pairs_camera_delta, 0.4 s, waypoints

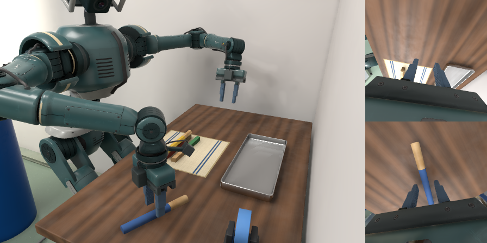R -66 197 621, 0 92 40, 59 32 -74, 40. L 182 -89 1064, -11 98 17, 90 17 -41, 40. Base. Camera 460, 0 -92 -39

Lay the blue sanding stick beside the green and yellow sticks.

R: position x=+1 y=+16 z=+8 rotation rx=-0.1 ry=+0.1 rz=-0.2 | L: position x=+0 y=+0 z=+0 | base forward=+0 left=+0 turn_left=+0.0
